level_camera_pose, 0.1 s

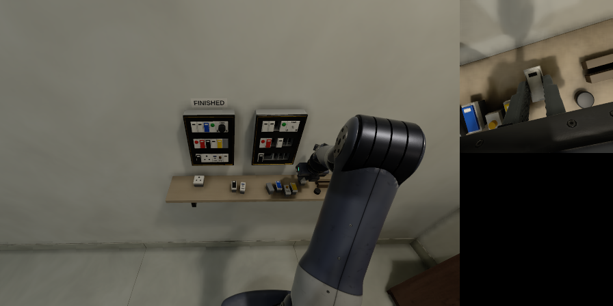R 331 604 552, 1 92 39, 100 -1 1, 21. Base. Camera 1459, 0 64 77, 100 0 0
R583651388501592539600499501021 B500500500

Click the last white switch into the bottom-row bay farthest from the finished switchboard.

R582648386507587549600493498013
